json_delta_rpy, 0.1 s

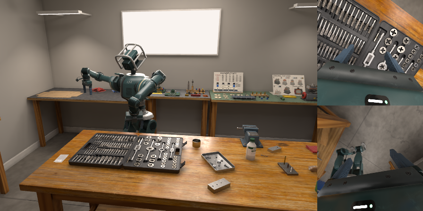R 301 -367 241, 0 1 -100, 0 -100 -1, 110. L 394 475 161, -19 -29 -94, -82 58 -1, 90. Base. Camera 1271 1646 756, -66 -70 -29, -73 69 -1

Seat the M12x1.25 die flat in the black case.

{"base": {"forward": -10.3, "left": 11.7, "turn_left": 2.3}}
